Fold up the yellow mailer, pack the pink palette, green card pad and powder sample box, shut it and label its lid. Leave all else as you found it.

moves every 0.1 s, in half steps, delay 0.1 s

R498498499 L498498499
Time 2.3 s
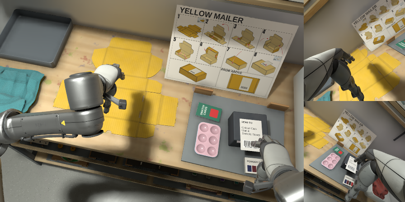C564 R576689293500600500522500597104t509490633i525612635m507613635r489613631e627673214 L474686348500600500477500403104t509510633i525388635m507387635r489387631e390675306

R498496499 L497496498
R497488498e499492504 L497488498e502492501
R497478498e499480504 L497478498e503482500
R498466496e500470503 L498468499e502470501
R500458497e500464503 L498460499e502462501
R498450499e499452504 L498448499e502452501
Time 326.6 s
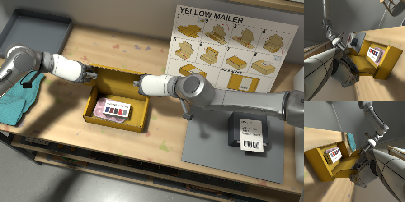C564 R499705364484581557402482499000t517539632i524553633m506558631r489544565e602632302 L449706375537581546410519540001t517462632i523449633m506441632r489457567e366671290

R486502499503516512500t501515495i498492497r500501497 L515500494500484487500t499487496i499507498r500499497
R494502498t501515495m500498500 Lt499485495i499508497m500502500r500499497
Rt501515495r500501498 L506500499t499485496i498509497r500499497
Rt501515495 Lt499484495r500499497
Rt501515495i499491496r500501499 Lt499484495i497509496m500502500
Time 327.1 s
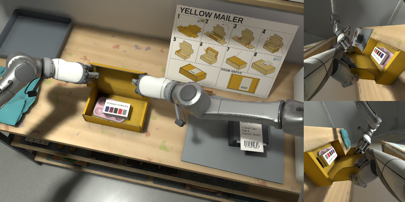C564 R497705365485579560404475509000t517539633i524553634m506556632r489546561e602639300 L450705374538578549408526531000t517462633i524449634m506444632r489455562e365674285

Rt501515495 L504502498500500500500t498484495i498510496r500499499
R497502498502500501500t501515495i498491496 Lt498484495m500501500r500498499
R493504492508504503500t501516494 L509504494504498495500t498484495
R490506487515508504500t501516494 L512506491510494493500t498484494
R488510479523506500500t501516494 L510510483519496492500t498484494m499503498
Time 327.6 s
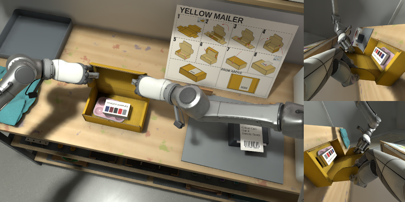C564 R496705364486575564404473511000t517539632i525553634m506556632r489546560e603642299 L451705374539576552408527529000t516463633i525450634m507445633r489453560e365676282

R489514474531502496500t501515495 L506512475529498492500t497484494
R490516473535500494500t501515495 L502516471534500491500t497483495
R490518473536498492500t501515495 L500518470536502492500t497483494e503540440
R490520473536498492500t501515495 L500520470536502492500t497483494e508542439
R492520477533498492500t501515495 L500520473536502492500t497483494e516544442
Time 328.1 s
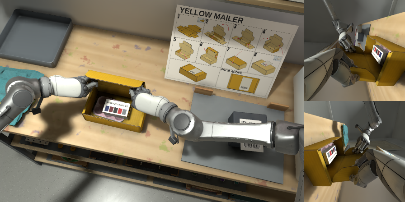C564 R495707358490554584403476504000t517539633i525553634m506556632r489546560e603656294 L451708368543555572410525536000t516464633i525450634m506446632r489453560e364685267

R494514485521500496500t501515495 L503514482524500495500t497483494
R496508495t501515495i498490496 Lt497483494
Rt501515495 Lt497483494
Rt501515495 Lt496483494m501500500
Rt501515495 Lt496483494i497510495
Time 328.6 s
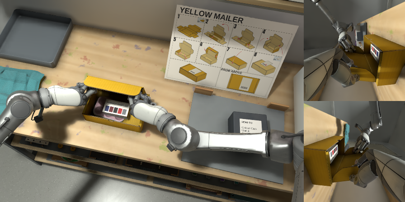C564 R495709356492546588403477503000t517539633i526552634m506556632r489546560e603660293 L450709366544546577410523537000t516464633i525450634m506446632r489453560e366688261

Rt501516495 Lt496483494
R498504499501498498500t501516495 L504504498503502500500t496483494i497509495m500502499
R495510494512498497500t502516495 L503510492512502497500t496483495
R492518487522498494500t502516495 L501516486524504495500t496483495
R492524481528500493500t502516494 L500520483529504494500t496483495
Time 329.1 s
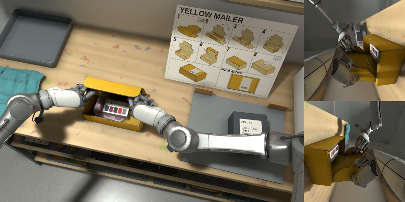C564 R494709356492541591402478501000t517538633i526552634m506556632r489546560e602662292 L450710365545541579411522539000t516464633i525450634m507447631r489453560e367690260

R493524482530500493500t502516494 L500522483529502494500t495483495
R494526485530500493500e481538488 L502524484529502494500t495484494i497510495
R494528485530498493500t502516495i496490495 L502524484529502494500t495484494
R495528486529498492500 L502526484530502493500t495484494
R495526486526498492500 L504524485528502493500t495484495m499501500
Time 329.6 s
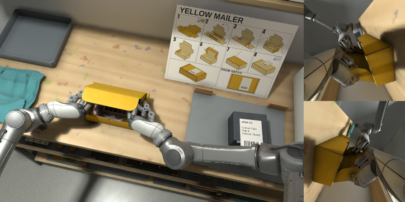C564 R493714351494514599401485496000t517538633i525552634m506556632r489546560e598674287 L449715361547514587412515545000t516464633i526451634m507447631r489453560e379704246

R496518492516500495500 L506516489518500496500t495484495
R495510496507500498500 Lt495483495
L507500498t495483495m500501499
R497502500 Lt494483494
Lt494483494
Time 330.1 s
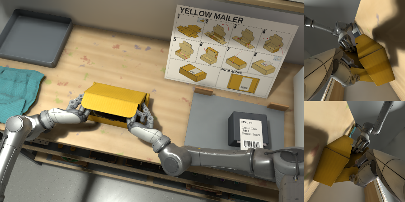C564 R493716350495506600401487496000t517538633i525552634m506556632r489546560e597677286 L448716360547506588412513546000t516464633i526451634m506447632r489453560e384707244

Rt502512496i498492496 L506498499502502501500t494483494
R503502500t501504499i499497499m500499500 L503498500502504507500t494484495
R506502499t500499500i500501500m500501500 L500498503504504515500t494484495i496510495
R508502496 L499498504504502518500t494484495
R509502494i500501500m500501500 L496498505504502515500t494484495
R507500490t500499500i500501500m500501500 L496498502503502510500t494484495e483486512
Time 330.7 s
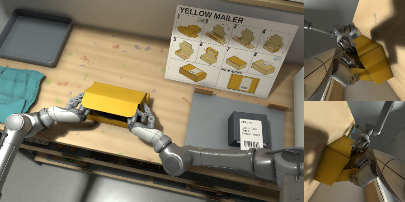C564 R494716350495506600401487496003t516537633i525553634m506557632r489546560e597677286 L448716361547508588412506547000t516464633i527451634m506447631r489453560e381705245

R505500484t500497500i500502499m500502499 Lt494485495i493511495
R501500468t499493500i500510500m500507500r500499503 L498498499500500503500t494486495i493512494
R496500452t498490501i501517500m500513501r500498506e505512486 L500498497t494485495i495515493m500504499
R492498434t498488501i501521499m501518502r500497507e503518482 Lt494485495i499516492
R488494423t498488501i499516500m501516501r500499506e505524476 Lt494484495i497516493
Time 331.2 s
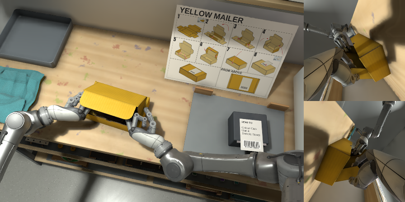C564 R494716344495507600401487495020t515530633i526566635m506567634r489545563e599678283 L447716362547510588412502548000t516463633i523449634m506446632r489453560e379703246

R487474418499502504500t498489500i499511501m501511501r500500505e504528471 Lt494483495i496515493m500502499
R484452421494508511500t498489500i499508501m500508501r500500503e502530471 Lt494483494i496514493
R486442439485518524500t498489499i500509500m500508500 Lt494482494
R486438462478526533500t499493500m500506500r500500501 Lt494482493
R486436482474530541500t500497500 Lt494482494
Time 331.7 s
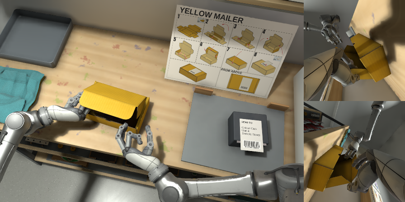C564 R490707325502515599403476505062t512511634i525589635m507589635r489543571e598689274 L447716362547509588412501548000t516463634i523450634m506447632r489453560e379703246

R483438492473532542500t500501500e441556476 Lt494483494
R478444506473532542500e425552486 Lt494483494
R474450518474532541500e413548490 Lt494483494
R470456533473534542500e402542494 Lt494483494
R469458542473534542500 Lt494483494
